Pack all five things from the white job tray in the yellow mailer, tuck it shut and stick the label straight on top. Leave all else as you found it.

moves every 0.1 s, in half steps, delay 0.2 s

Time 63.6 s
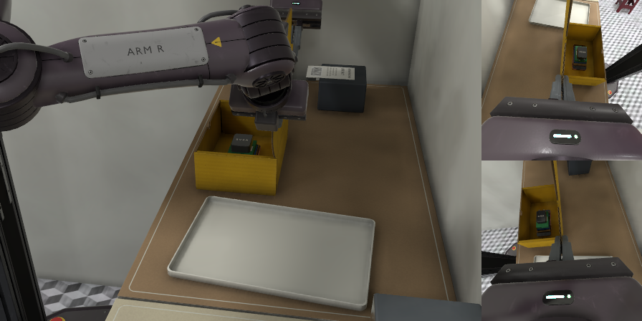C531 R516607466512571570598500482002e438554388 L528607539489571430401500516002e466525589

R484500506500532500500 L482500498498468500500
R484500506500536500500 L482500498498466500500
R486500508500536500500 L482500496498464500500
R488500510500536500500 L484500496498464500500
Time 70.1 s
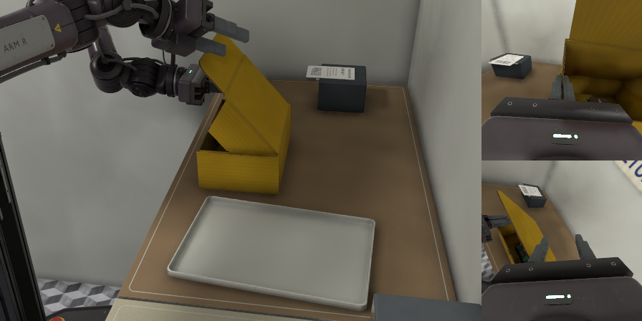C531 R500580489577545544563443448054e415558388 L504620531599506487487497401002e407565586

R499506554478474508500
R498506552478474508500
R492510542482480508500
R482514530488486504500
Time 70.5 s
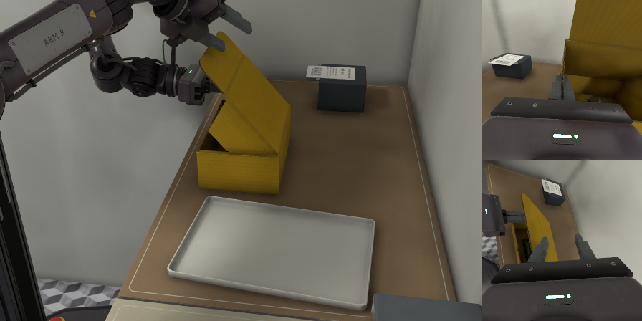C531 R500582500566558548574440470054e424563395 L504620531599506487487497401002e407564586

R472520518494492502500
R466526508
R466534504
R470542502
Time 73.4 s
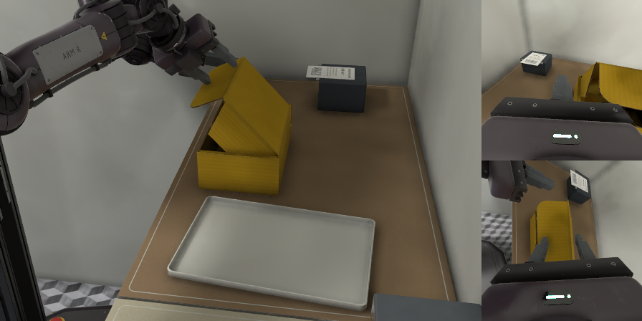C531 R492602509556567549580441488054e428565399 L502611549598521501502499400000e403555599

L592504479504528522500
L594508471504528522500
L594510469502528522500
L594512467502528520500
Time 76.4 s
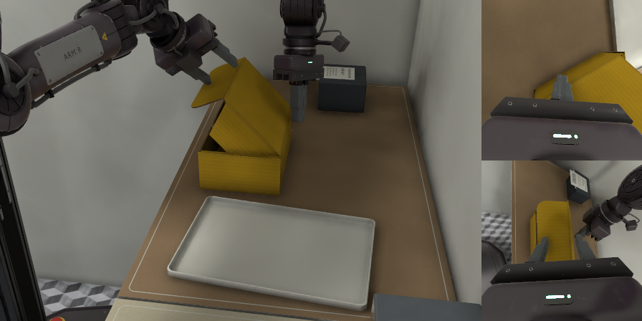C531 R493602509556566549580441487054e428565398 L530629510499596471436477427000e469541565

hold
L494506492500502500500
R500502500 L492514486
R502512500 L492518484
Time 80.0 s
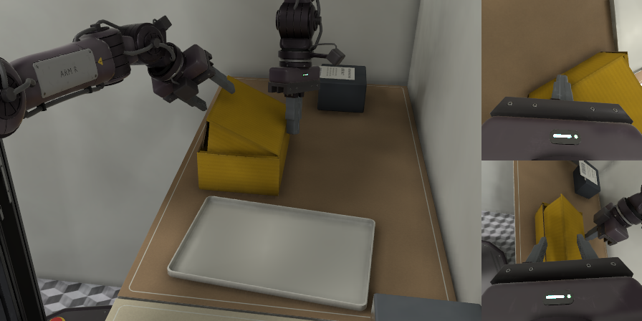C531 R491616509557566548580441486060e425566401 L528633506498596471435477427000e468543562

R482536504 L512460540482476496500
R484538502 L506472542478472496500
R488532502 L502482538476472494500e455512562
R492528500 L496490538478472494500
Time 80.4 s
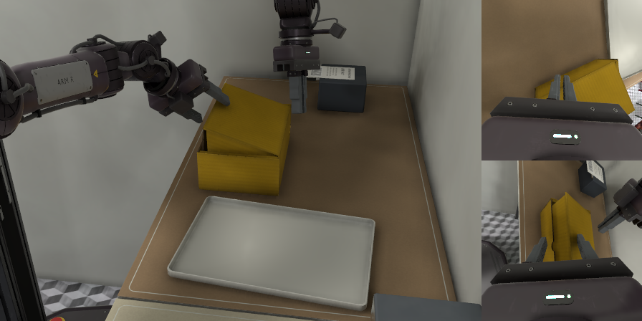C531 R488623510557566549579441487060e424567402 L531624514506592460447469421013e464543573

R492526500 L496490538478470494500
R494524500 L496490538478470494500
R496520500 L496490538478472494500
R498512500500500502500 L496492538476472494500
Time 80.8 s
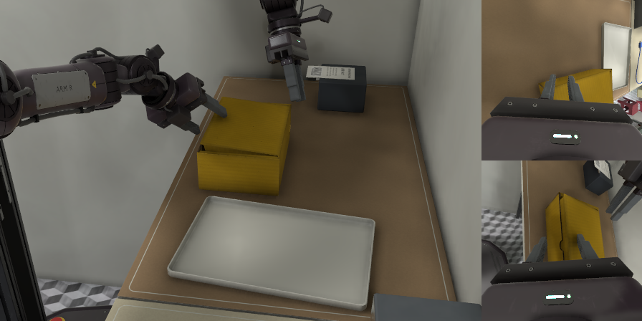C531 R487629511557566549579441487060e423568404 L531622522518584449461459417024e452547587

R498500498 L496492540476472494500
R496478498500504504500 L496490540478472494500
R494456498500508506462 L496490540478472494500
R498438492502512510500 L496490540478470494500
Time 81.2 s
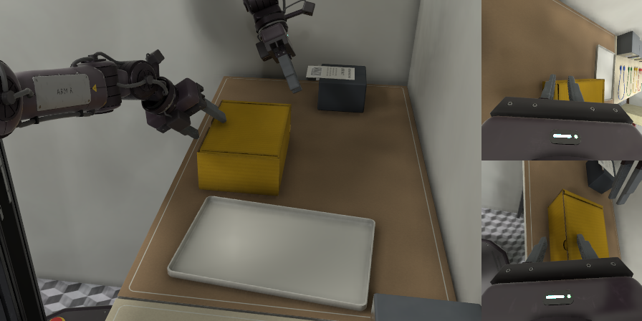C531 R486631511557567549580442487060e423568405 L531620532536572441479444420024e439550595

R504432484502518514500e502496490 L496490540478470494500
R514450476502524518500 L496492540478472494500
R524474470504528522500 L498494540478472494500
R530492464504528522500 L498496542478470496500
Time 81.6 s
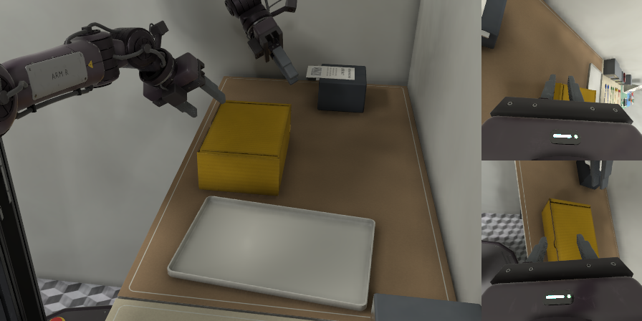C531 R486618509556571543583449477052e422568403 L530618541552560439494432427024e426551599

R534496460504528522500 L498496542478470496500
R536498460504528524500 L496498546478472494500
R536498458504528524500 L494500550478472494500
R534498458504528522500 L494502550478470494500
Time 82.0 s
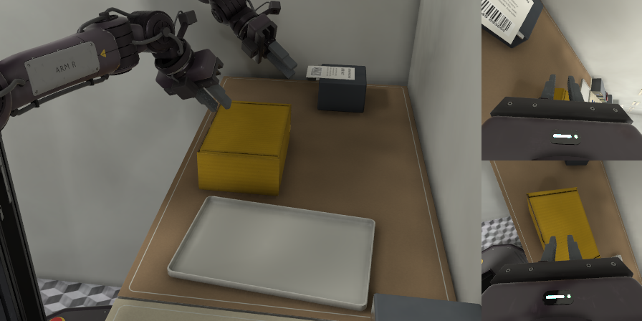C531 R494616501551579534583465457022e420568404 L530618551567548443506420440024e416553600

R534498460504530522500 L496502550478470494500
R536498460504530524500 L496504552480472494500
R536498458504528524500 L496506552480472494500
R534498460504528522500 L496508552478470494500e478516478
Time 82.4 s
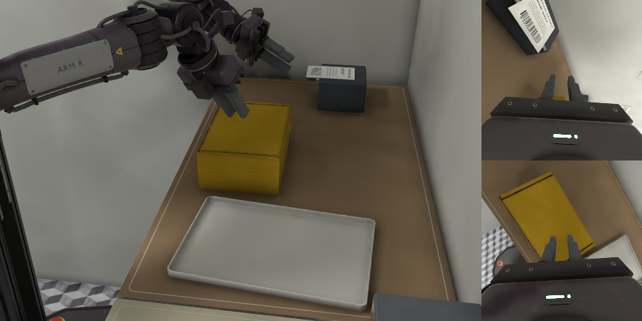C531 R502616492542587526576481438022e412572414 L530618563580536452514411457024e407556598

R532498462502528520500 L496508552478470494500
R526496468502522518500 L494506550478470494500
R520496474502516514500 L494508550478472494500
R512498482502512508500 L500514542480474494500
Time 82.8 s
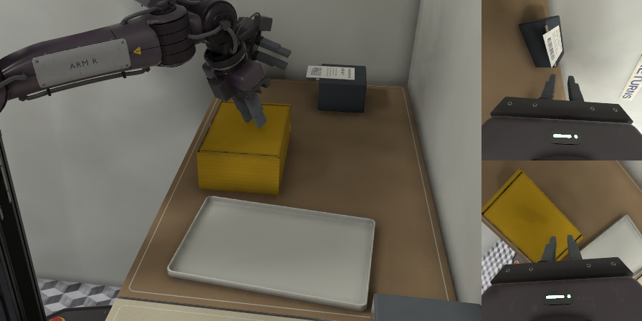C531 R509616484532592521564495423022e410574432 L529620575591526466518405476024e402560593

R506498490500506504500 L504520530482476496500
R502498494500502502500 L508522516488480496500
L510520504492488498500
L506510498496494498500
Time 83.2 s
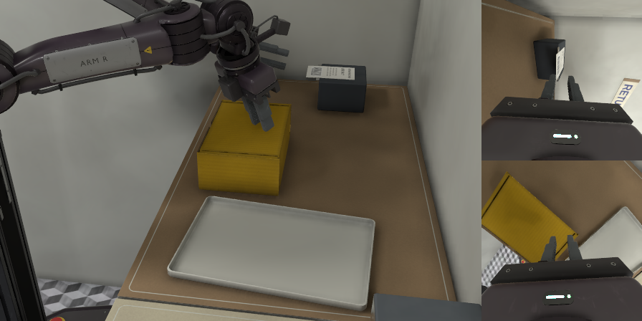C531 R512616481528594520559500419022e412575439 L530624584596518481518402494024e401565585

L500502496
hold
L498498498
hold
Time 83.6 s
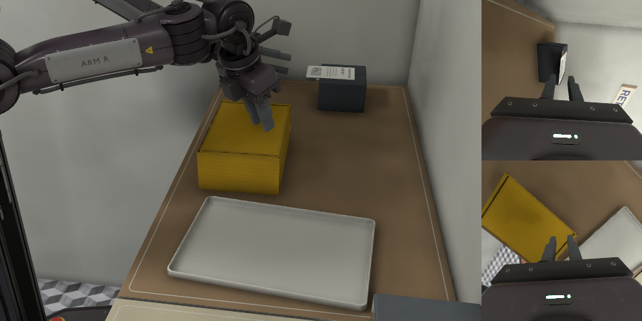C531 R512616481528594520559500419022e412575439 L531627584597517484517401497024e403567581

hold
L500498496
R500498494 L500498494
hold
hold
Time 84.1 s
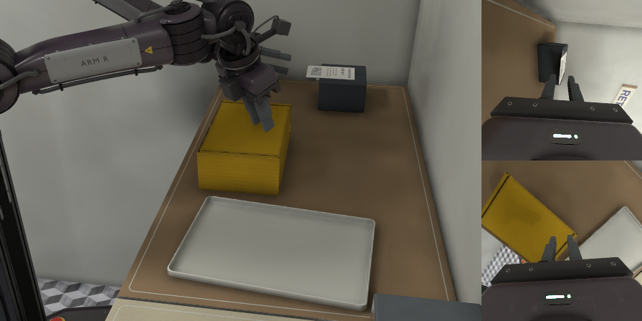C531 R512616481528594520559500419022e412575439 L531627584597517484517401497024e403567581

L498496498
hold
R498500498 L506500496
L520504490
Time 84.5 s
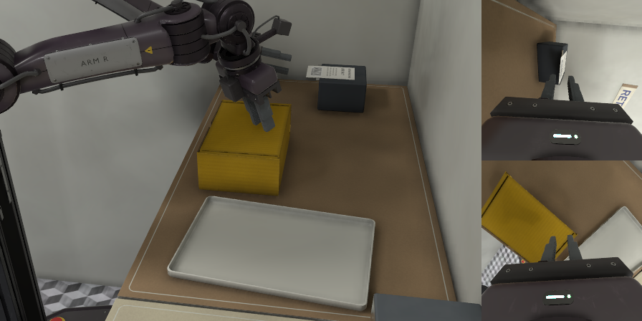C531 R512616481528594520559500419022e412575439 L531627583597517484517401497024e403567581

L532504486
L534504488
L530502492
L526502492
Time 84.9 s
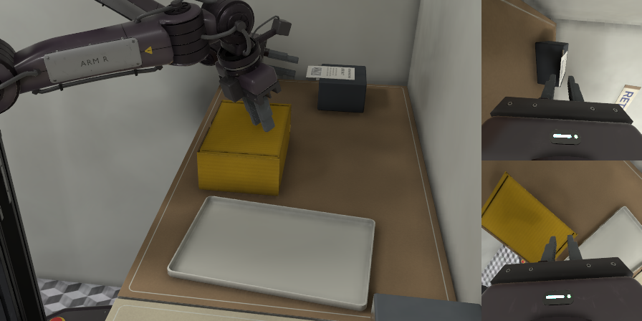C531 R512616481528594520559500419022e412575439 L536628582597517484517401497024e407568580

L524500492
L522498494
L514498496
L506498496
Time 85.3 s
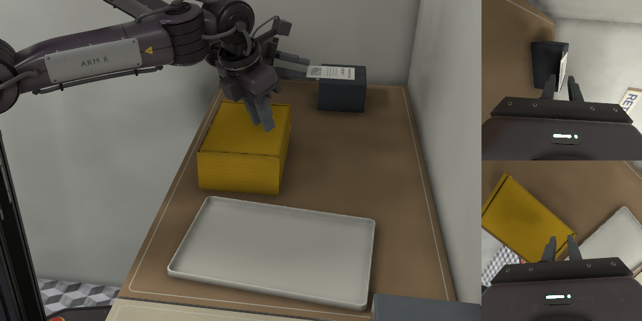C531 R512616481528594520559500419022e412575439 L543629580597517484517401497024e414568578

hold
hold
L498498498500500500496
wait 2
L498496498
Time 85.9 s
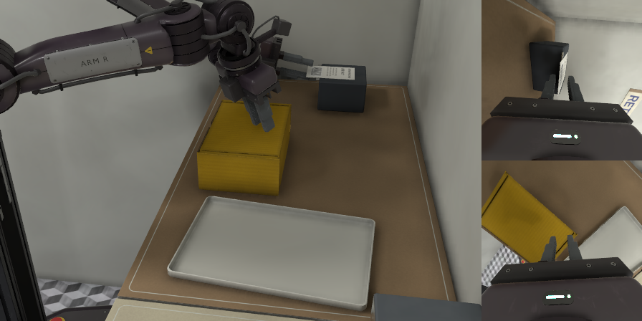C531 R512616481528594520559500419022e412575439 L544629580597517484517401497024e416568577

hold
L498498500500500500496
L498498498
L498498498500500500496
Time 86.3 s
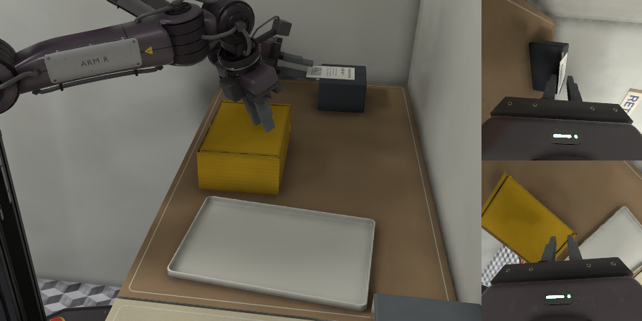C531 R512616481528594520559500419022e412575439 L544629580597517484517401497016e416568578

hold
L498498498500500500497
hold
L498496498500500500497
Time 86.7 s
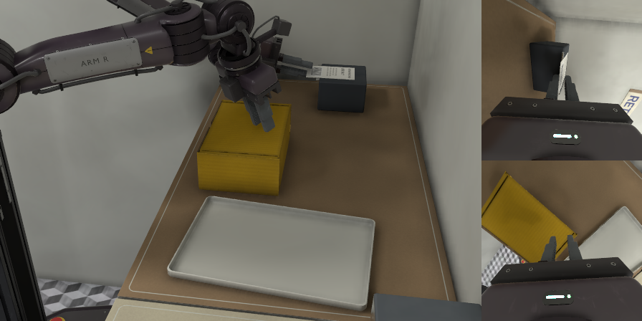C531 R512616481528594520559500419022e412575439 L544629580597517484517401498008e416568578

hold
hold
hold
hold
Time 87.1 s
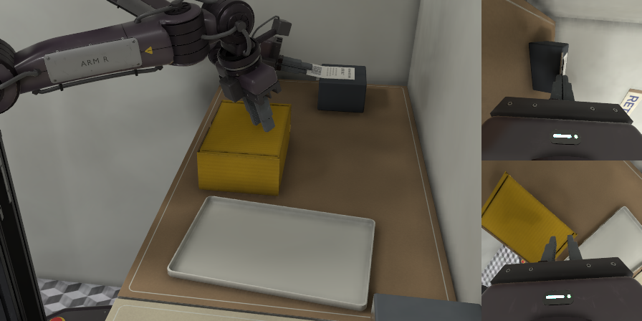C531 R512616481528594520559500419022e412575439 L544629580597517484517401498001e416568578

hold
hold
hold
hold
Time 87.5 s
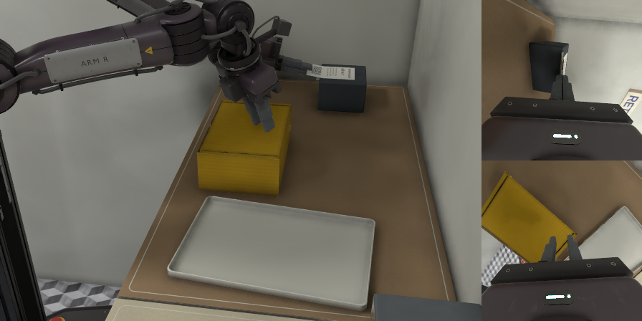C531 R512616481528594520559500419022e412575439 L544629580597517484517401498001e416568578

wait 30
L492490498
L484476500
L476464502
L474456502
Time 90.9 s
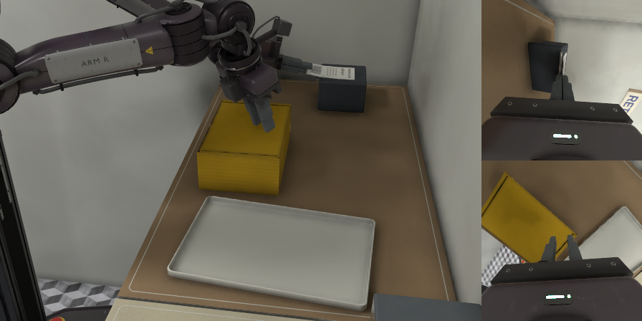C531 R512616481528594520559500419022e412575439 L544628580597517484517402498000e416568578

L474458496
L472462488e462490516
L468468472
L460480450
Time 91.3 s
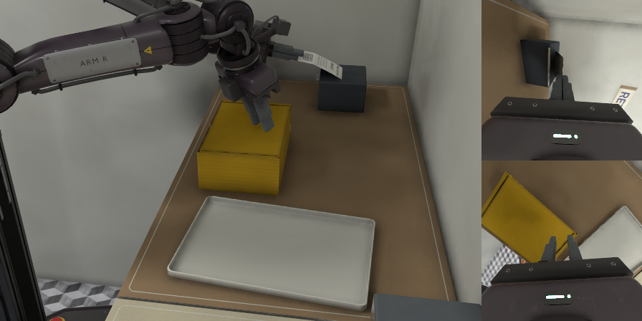C531 R512616481528594520559500419022e412575439 L538619580597517484517402498000e406567581

L453488428
L449492414
L447494410
L447496410
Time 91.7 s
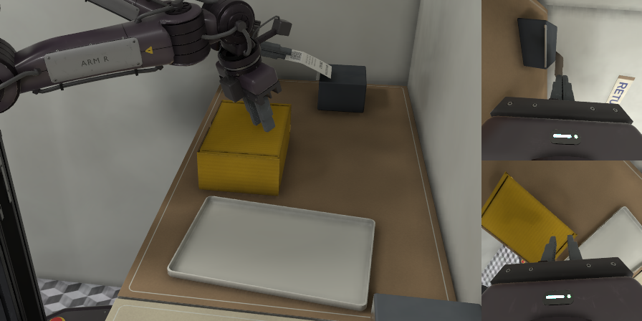C531 R512616481528594520559500419022e412575439 L529615568597518484517402498000e395566580

L449496410
L449496410
L447496410e464496470
L447496410
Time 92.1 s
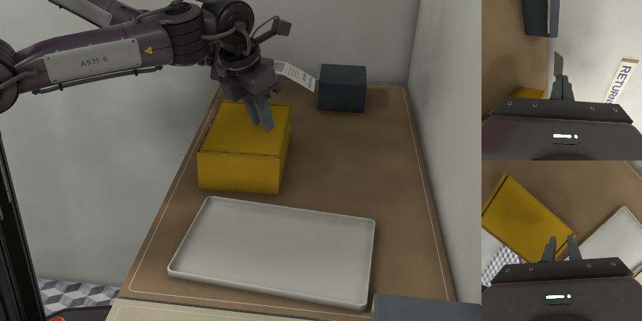C531 R512616481528594520559500419022e412575439 L518615549597517484517402498000e385567572

L447496410
L447496410
L447496412
L449496416
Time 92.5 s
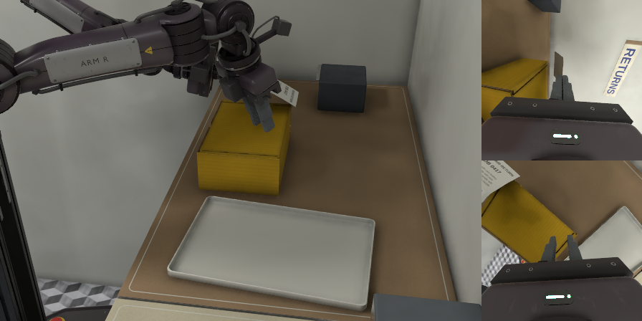C531 R512616480528594520559500419022e412575439 L507614529597517484517402498000e376566564

L457496426
L465498440
L476498460
L486498478
